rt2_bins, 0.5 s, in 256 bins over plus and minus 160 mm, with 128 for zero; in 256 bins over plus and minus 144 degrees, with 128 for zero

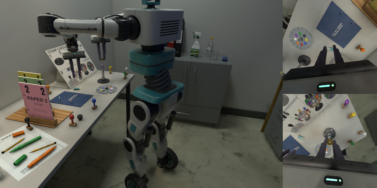R 490 48 948, 0 0 -100, -28 -96 0, 25. L 440 295 886, 0 0 -100, 30 95 0, 28. Base. Camera -627 837 1313, 60 -67 -44, -74 -68 2

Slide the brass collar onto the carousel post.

0 128 130 114 128 128 128 228 128 128 128 128 128 128 200 128 128 128
